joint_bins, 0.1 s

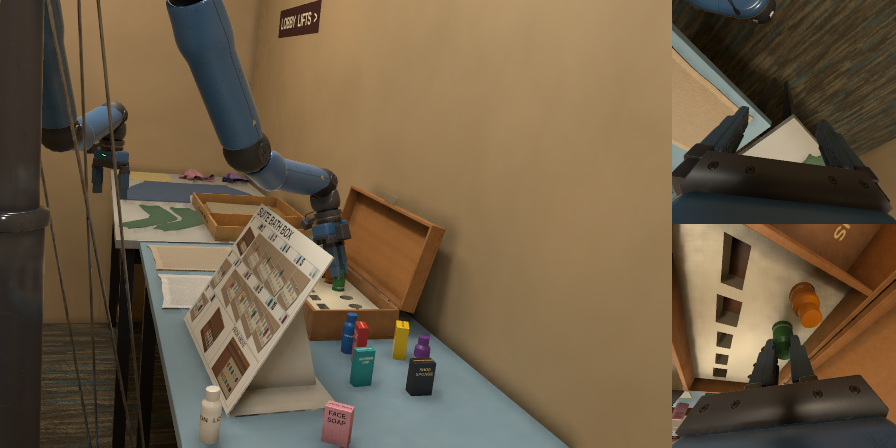R joints 1 27 53 -21 -82 98, 581 -299 905, -2 -36 -93, 100 -8 1, 20. L joints 28 18 85 0 -102 -28, 490 430 981, 0 0 -100, 0 100 0, 94. Torso joints 845. Base. Camera -782 -1047 1344, 85 48 -20, 51 -85 11

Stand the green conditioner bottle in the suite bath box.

128 128 128 128 128 128 106 128 128 128 128 128 128 255 128 128 128 128
